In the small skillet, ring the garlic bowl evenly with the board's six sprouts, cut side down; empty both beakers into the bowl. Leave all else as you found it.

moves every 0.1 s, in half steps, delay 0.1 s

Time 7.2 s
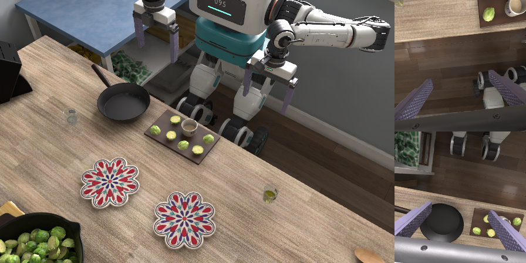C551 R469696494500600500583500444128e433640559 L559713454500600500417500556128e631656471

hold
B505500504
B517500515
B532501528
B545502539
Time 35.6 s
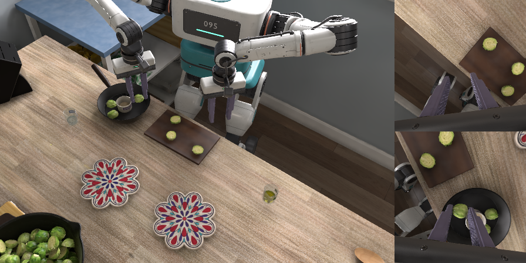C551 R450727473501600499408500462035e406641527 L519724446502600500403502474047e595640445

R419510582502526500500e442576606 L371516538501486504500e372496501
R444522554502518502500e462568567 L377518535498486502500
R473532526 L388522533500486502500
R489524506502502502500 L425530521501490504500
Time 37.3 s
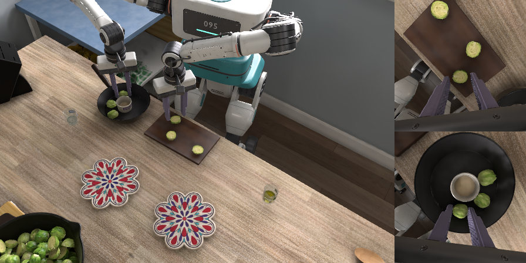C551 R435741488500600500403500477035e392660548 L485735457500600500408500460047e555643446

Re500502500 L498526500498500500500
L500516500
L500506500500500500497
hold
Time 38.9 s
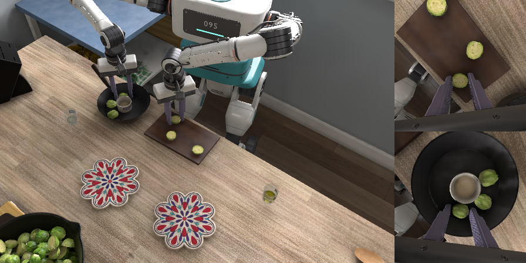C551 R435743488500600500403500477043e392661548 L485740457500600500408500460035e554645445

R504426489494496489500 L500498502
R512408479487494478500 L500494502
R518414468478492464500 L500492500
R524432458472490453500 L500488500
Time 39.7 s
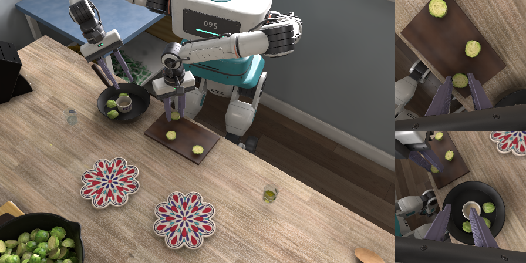C551 R442715476545586475414534462043e391669564 L485735457499600500408499461035e556643446

R521444455463492450500 L466434495522512547500
R521442455462494453500 L462444495524512550500
R520440457460494453500 L460448496525514552500
R516440460460494451500 L462448493523514554500
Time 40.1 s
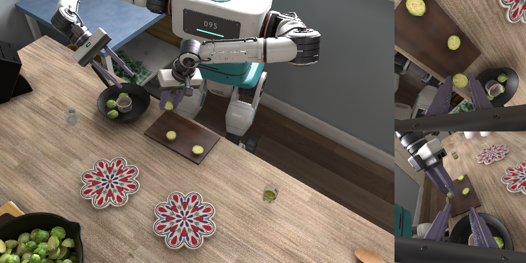C551 R446703466574554460433550445043e391674568 L478721456468593516409474467035e574647440

R515440462462496453500e497506484 L464446493521512555500e565572479
R513444465465498456500 L464444493519510555500
R507456472473500467500 L464442493520508557500
R503474483482500479500 L466442493520508557500
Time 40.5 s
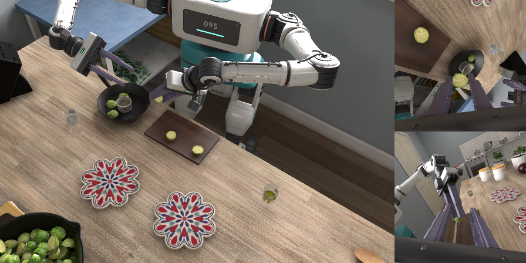C551 R450690457587513452453552428043e390676564 L469709455436569534423444468035e588663434

R503486493490500490500 L467440490518508558500
L469438490516506558500
L471442489515504556500
L474446493514504550500e480610514
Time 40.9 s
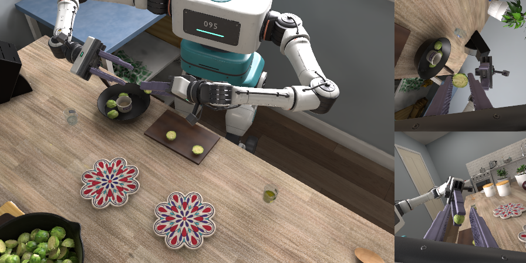C551 R450686455588500452458550424043e390677562 L462696453416531545451421463035e592685433

R500500500 L482460493512502538500e475594517
L491474496507502525500e479568517
L495486497503500514500e486538511
L496496501501500504500
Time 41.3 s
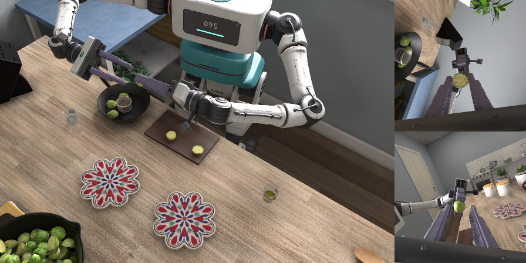C551 R450686455588500452458550424043e390677562 L459687451412502548475414457035e588705436

hold
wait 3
L500500502
hold
hold
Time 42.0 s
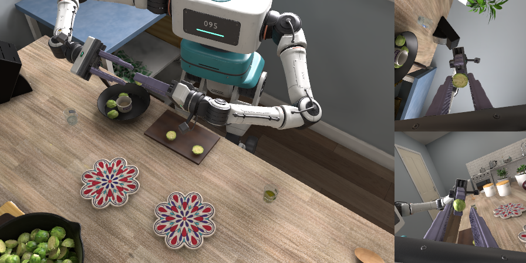C551 R450686455588500452458550424043e390677562 L458686451412500548476413456035e587706437

hold
R513500495
R526500489500498500500
R537500482
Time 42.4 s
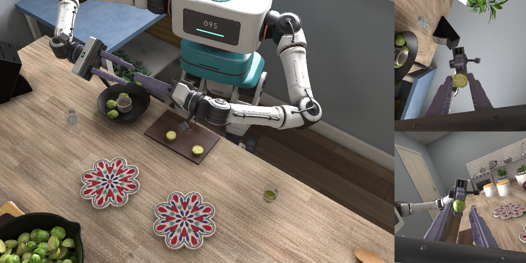C551 R452686454588500452458550424043e390677562 L458686451412500548476413456035e587706437

R541500481500500500497
R538500484500500500496
R530500486
R516500491
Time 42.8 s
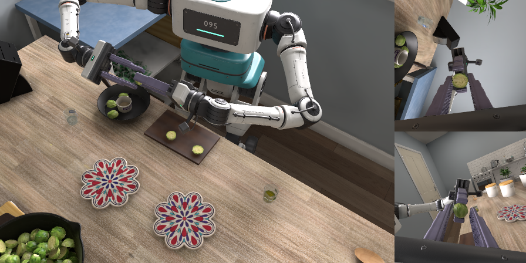C551 R460686451588500453459550424043e389676557 L458686451412500548476413456035e587706437

hold
R500498502500500500497
hold
R500500500500500500497
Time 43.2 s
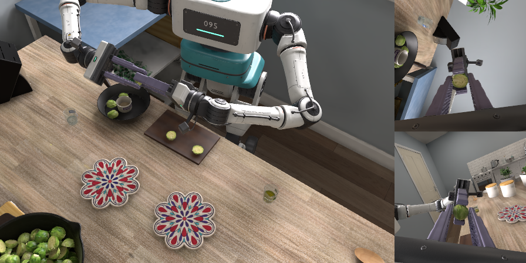C551 R461686450588500453459550424036e389676555 L458686451412500548476413456035e587706437

hold
hold
R500500500500500500508
hold
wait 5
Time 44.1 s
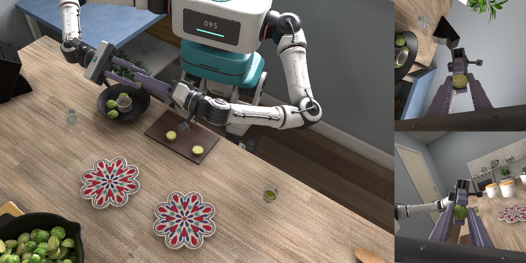C551 R461686450588500453459550424033e389676555 L458686451412500548476413456035e587706437

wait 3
R500500500500500500497
R500500500500500500496
hold
hold
R500500500500500500497
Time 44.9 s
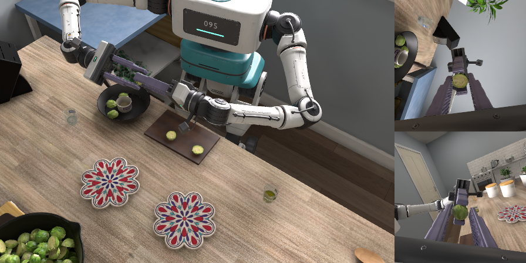C551 R461686450588500453459550424037e389676555 L458686451412500548476413456035e587706437

hold
R500500500500500500497
hold
hold
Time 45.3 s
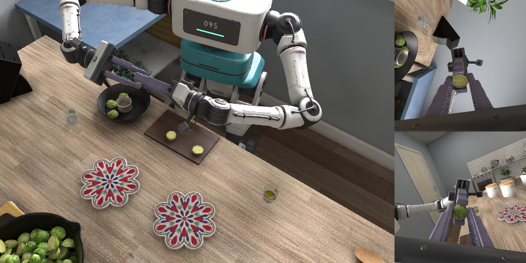C551 R461686450588500453459550424032e389676555 L458686451412500548476413456036e587706437

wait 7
R500500500498502500500 L500500500500500500511
hold
R498500500
hold
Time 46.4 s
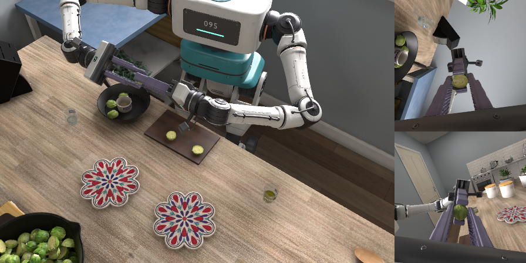C551 R461686450588500452458549424032e389677556 L458686451412500548476413457036e587706437

hold
hold
hold
hold
R486500509 L515500493
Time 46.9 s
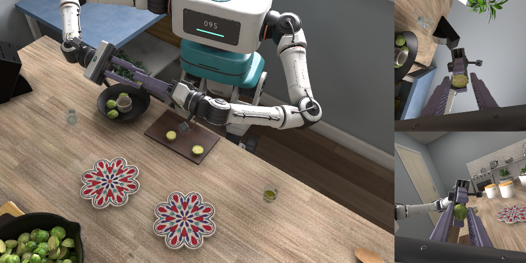C551 R461686450588500452458549424031e389677556 L458686451412500548476413456047e587706437

R473502518501500504500 L529504484502500498500
R480504514 L522504489501500496500
R495504505500498502500 L507502496
hold
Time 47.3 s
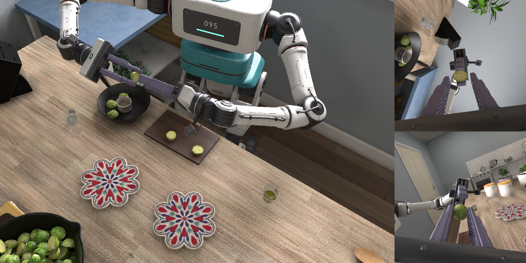C551 R458686452588502452457549424031e390677559 L462687449412501548474414456047e591706437

R500500498
hold
R500500500 L500500500
R500502502 L502502500500500498500
R492512512493496516500 L511516494501498484500
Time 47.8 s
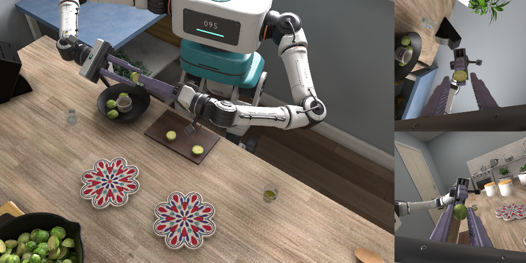C551 R458687452588502453458549424031e390677558 L462687449412502548474414456047e591706437

R483526526487492535500 L524532487501494463500
R484534530481490549500 L526544487502492449500
R493538528480488555500 L520550490503490442500
R497540527481486557500 L517554493502488440500
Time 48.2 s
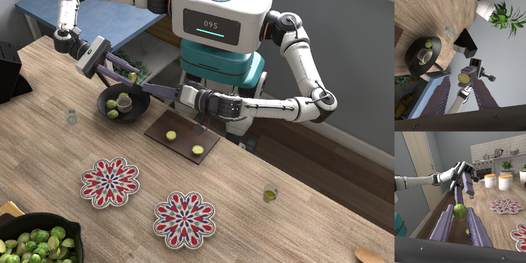C551 R455693457587521456452527417031e390676561 L467694447414527544453425453047e595695435

R497540527481484557500 L519554492502486438500
R495540526480480555500 L519552492500484441500e474412495
R495542526482476555500 L520550490498480441500
R495540527486474554500 L522550487497478444500
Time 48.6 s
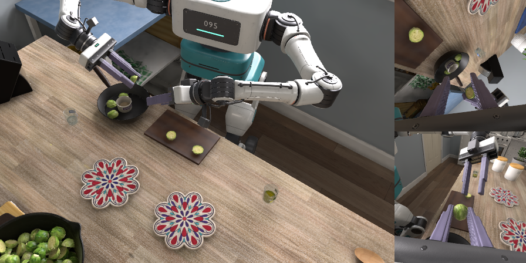C551 R454701463578551462459495409031e390673563 L471706445430562536431453446047e592676433

R495540527488472551500 L522550489495476444500
R493540528490468551500e502476479 L522548489493474444500
R491538528492466551500e502472479 L522546489489472447500
R491536528493464548500 L524544489488470449500
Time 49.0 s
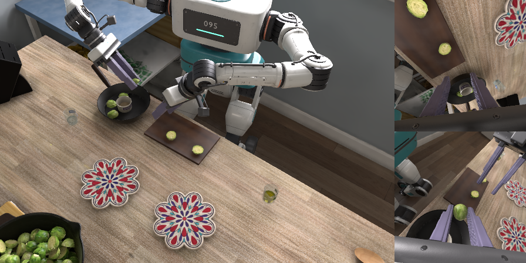C551 R453710469560575472487475404031e390670560 L476717442456587522428480434047e582662434

R494536530497460547500 L524544489486468450500
R492536530499458545500 L524548489484468450500e418458527
R491536528500458543500 L525550491485472454500e418472527
R491534528504458542500 L517546494488480470500e438492519
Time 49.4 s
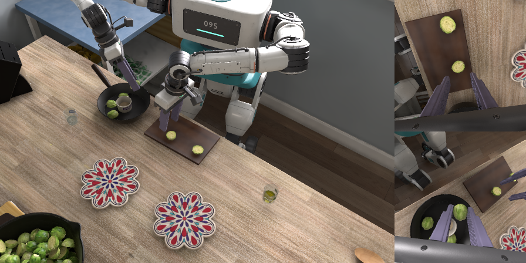C551 R451718476537592485525474407031e391664553 L481727440489599505441497419047e565651439

R491532528508456541500 L507542496493490485500
R491534528508456539500 L504526497497496495500
R491538526508460537500
R493540518506472527500e512482461
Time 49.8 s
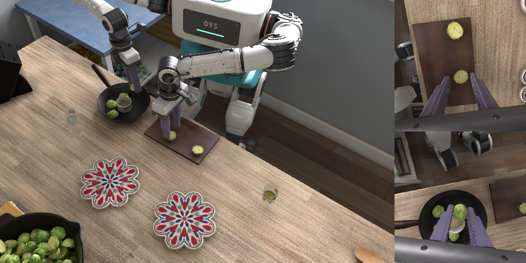C551 R449726482510599497560492420031e393658543 L483734439500600500447500415047e556651441

R498538509503484514500e507494476
R499526504
hold
R500500500500500500500
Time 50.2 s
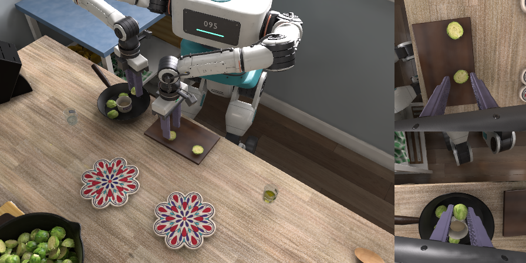C551 R448733484500600500569500427031e395657537 L483734439500600500447500415047e556651441

hold
R500500500
hold
hold
L500502498
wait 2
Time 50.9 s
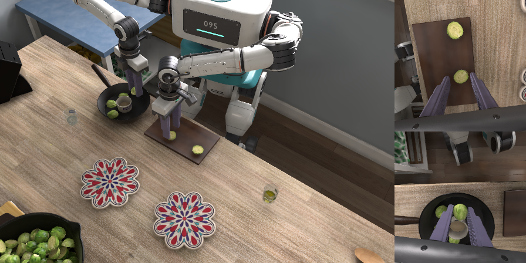C551 R448732484500600500569500427031e395657537 L483734439500600500447500415047e557651441

hold
R500512500
R500524500
R500534500502500500500
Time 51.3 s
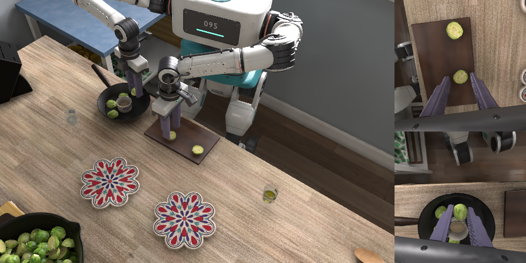C551 R448734484500600500569500427031e395657537 L483734439500600500447500415047e556651441

R500538498
R500536498 L500512500
R500528500500500500513 L498524500500500500497
R500516500 L496530501
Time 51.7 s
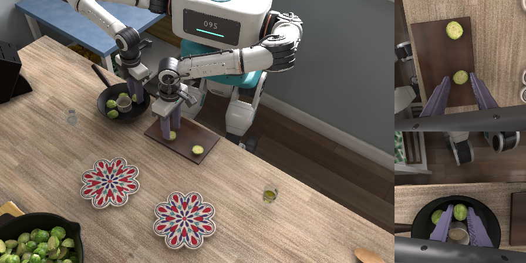C551 R448742484500600501569500427031e395660535 L483736439500600500447500415047e556652441

L496526499
L498516500
L500506500
L500502500502500500497
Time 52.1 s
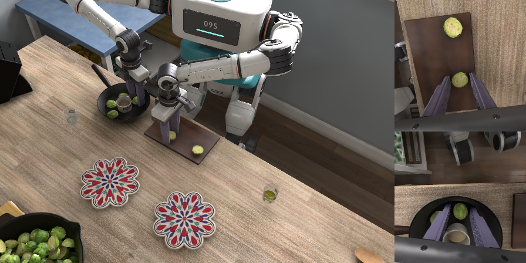C551 R448743484500600501569500427044e394661534 L482740439500600500447500415044e555655440

L500500500
L500500500500500500497
hold
L500500500500500500497
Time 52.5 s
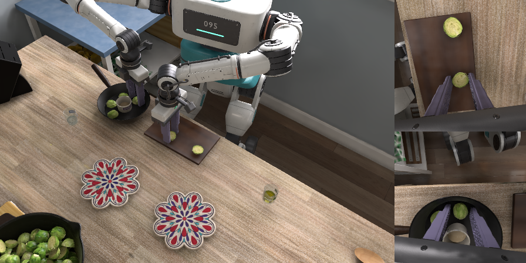C551 R448743484500600501569500427044e394661534 L482740439500600500447500415038e555655440

hold
hold
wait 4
R500484500498502500500 L500498500
R500462500e502480512 L500496500498502500500
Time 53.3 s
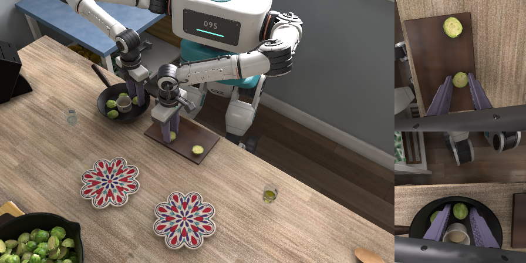C551 R448743484500600501569500427044e394661534 L482740439500600500447500415035e555655440

R503432495496512491500e498478531
R505412487496524478500e493488546 L500494500
R504422481494534469500e488506553 L500492500
R505442476492542463500e487520556 L500486500
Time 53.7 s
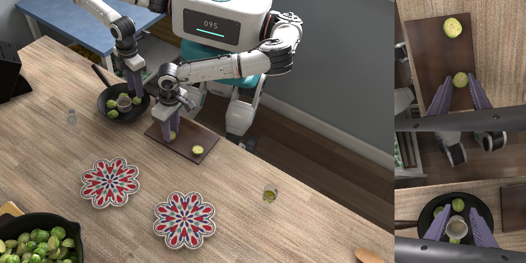C551 R448730482508600497561493421044e394658541 L482740439500600500447500416035e555654440

R507458472494546458500e487528556 L498472500
R504464471493544456500e490530553 L496456501503504504500
R504464471497544456500 L485440505509514523500
R505464473499542455500 L474434511514526540500
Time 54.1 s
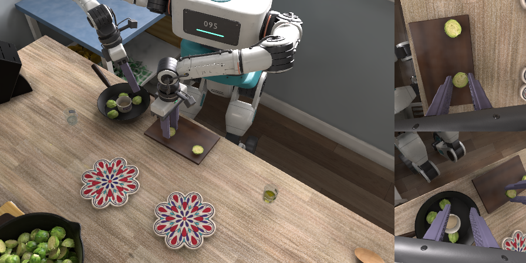C551 R450719476534593485527475407044e391663553 L482734439499600500446500416035e556652441

R507464472503540453500 L469438517516532550500
R505462473504538450500 L465446519517534554500e579538476
R503462473506534450500 L465450517515534556500e573548479
R503462473510532449500 L467450517514532558500
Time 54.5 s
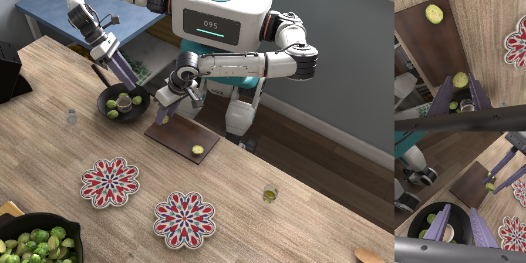C551 R451711470558576472488474404044e390669561 L475720442466593515430486429035e573656436

R501462473514530448500 L467448517512528559500
R501460475516526446500 L469446517508526560500
R501458475516524446500 L469444517504524562500
R501458475518522445500 L470442514501522563500
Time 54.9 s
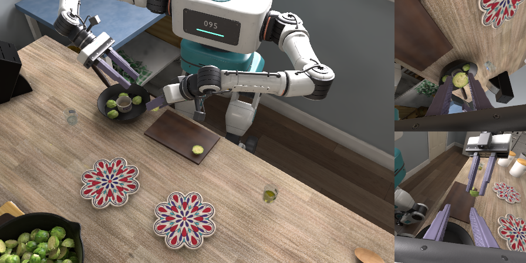C551 R451702465577552463460494409044e390673564 L468709446435569533428459444035e586671433

R499458476519518443500 L472442514499518564500
R497458476519516443500 L474442513499514566500e512590508
R497460476518514445500 L476442511499512566500
R498462478516510450500 L480444510498510560500
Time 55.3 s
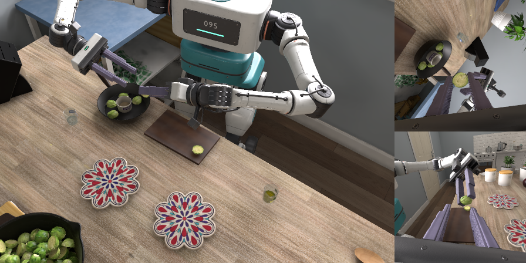C551 R451693459587523456451527417044e390676564 L462696449416532543448428453035e591690434

R496470482512508461500 L486458509497508546500
R498482490509506476500 L491474506498504531500
R499492496504502489500 L495486503499502516500
R500496498501500496500
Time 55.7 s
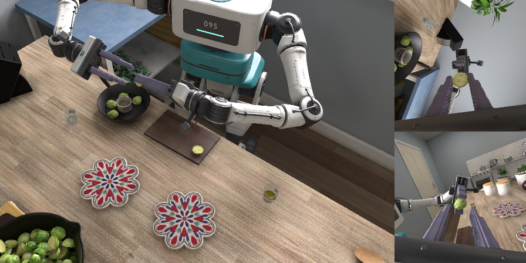C551 R450687456588502452457549424044e390678563 L458687451412502548474414457035e587706437

Re502492498 L500500500
hold
hold
hold
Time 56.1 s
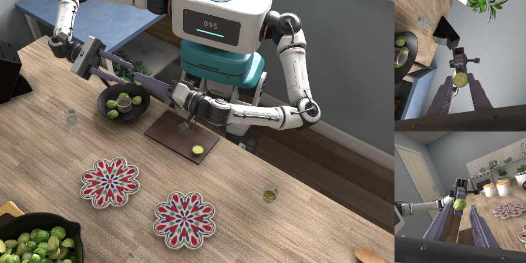C551 R450686455588500452458550424044e390677562 L458686451412500548476413457035e587707437

R513500495
R526500489
R537500482
R540500478500500500497
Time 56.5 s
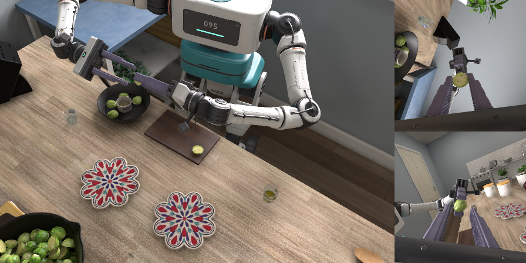C551 R453686454588500452458550424044e390677561 L458686451412500548476413457035e587707437

R537500480500500500496
R530500486
R517498493
hold
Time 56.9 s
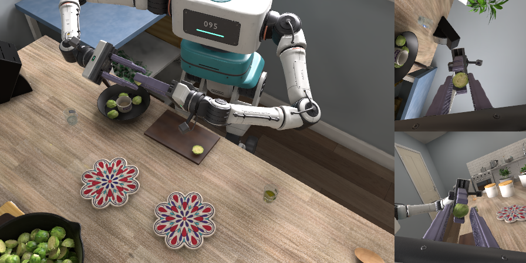C551 R461686450588500452458550424041e389676556 L458686451412500548476413457035e587707437

R500500500500500500497
hold
R500500500500500500497
hold
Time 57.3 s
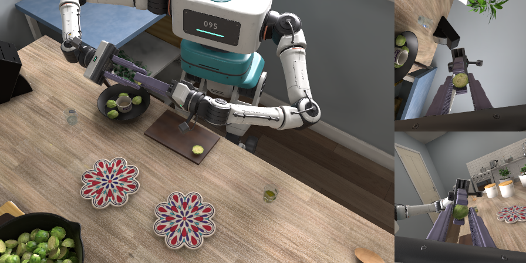C551 R461686450588500452458550424037e389676556 L458686451412500548476413457035e587707437

hold
R500500502500500500508
hold
L500500500
R500500500
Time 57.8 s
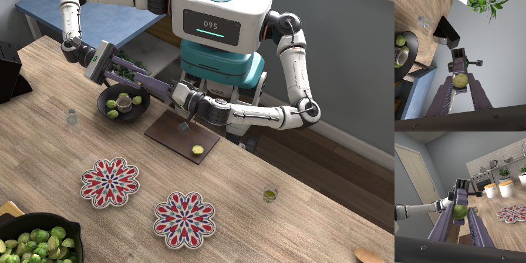C551 R461686450588500452458550424035e389676556 L458686451413500548476413457035e587707437

hold
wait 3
R500500500500500500497
R500500498
R500500498500500500496
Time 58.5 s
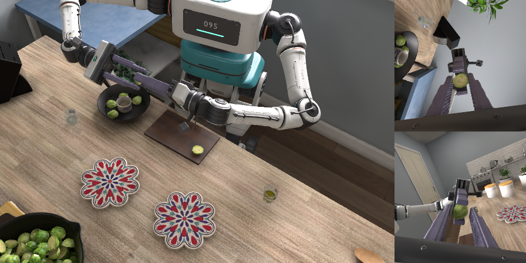C551 R461686450588500452458550424043e389676556 L458686451412500548476413457035e587707437

hold
R500500500500500500497
hold
R500500500500500500497
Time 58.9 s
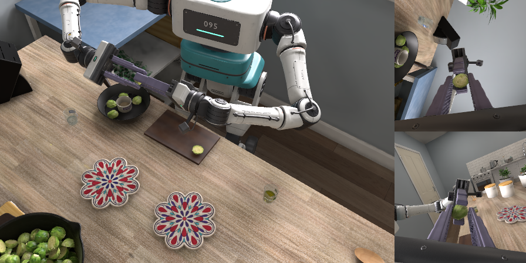C551 R461686449588500452458550424036e389676555 L458686451412500548476413457035e587707437

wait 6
R498500500 L500500500500500500512
hold
R498500500500500498500
hold
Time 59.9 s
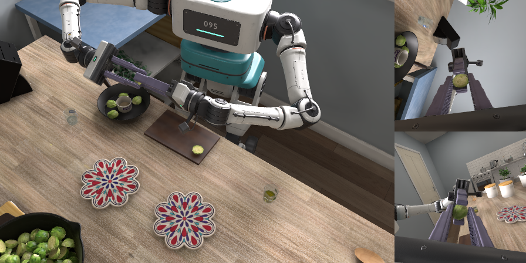C551 R461686449588500452458550424033e389676555 L458686451412500548476413457035e587707437

hold
hold
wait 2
R486502511501500504500 L514500491
R471506520502500510500 L531504482499500496500
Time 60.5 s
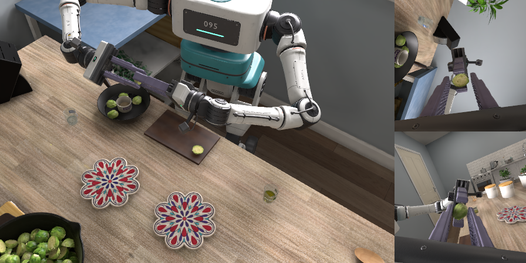C551 R461686450588499452459550424033e389677555 L458686451412500548476413457047e587707437

R471524526504496528500 L548522474490502482500
R481544528504494548500 L555542470481502465500
R491556524504492558500 L555556469474500454500e538416486
R496558521504490562500 L551560471471500449500
